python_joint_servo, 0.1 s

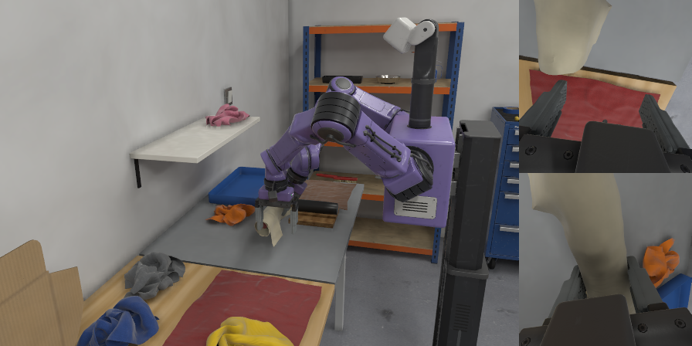R joints 120 9 59 109 -82 -71 33, 484 23 135, 50 1 -87, 87 0 50, 52. L joints 145 37 29 121 -41 -66 -21, 430 206 151, 0 0 -100, -100 -1 0, 94. Torso joints 735. Base. Camera 68 1363 732, 32 -89 -32, -95 -33 -3
right.servo_j([2.096, 0.153, 1.023, 1.908, -1.429, -1.234, 0.577])
right.gripper.move(0.052)
left.servo_j([2.538, 0.652, 0.506, 2.110, -0.713, -1.157, -0.362])
left.gripper.move(0.094)
torso.move(0.735)
base.move(0.000, 0.000, 0.000)

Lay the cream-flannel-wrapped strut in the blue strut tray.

right.servo_j([2.103, 0.155, 1.025, 1.915, -1.428, -1.238, 0.583])
right.gripper.move(0.043)
left.servo_j([2.540, 0.652, 0.506, 2.113, -0.715, -1.156, -0.360])
base.move(0.000, 0.000, -0.017)
